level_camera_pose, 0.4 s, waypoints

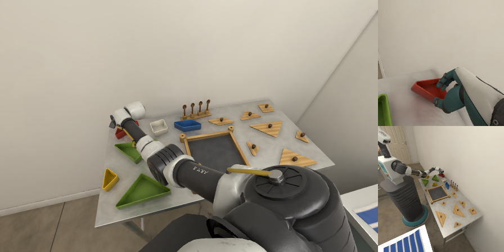R -344 601 581, -15 98 14, -74 -20 64, 24, tips 15 27 124, 24 67 126, 6 66 125, -10 40 66, -21 39 60. Base. Head -40 46. Camera 1530, 0 72 69, 100 0 0
R414650395485598514426480564024t500500500i500500500m500500500r500500500l500500500 B500500500 E500500

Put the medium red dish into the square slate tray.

R414654396485598514427480565014t500505500i500493500m500495500l500499500 B500500501
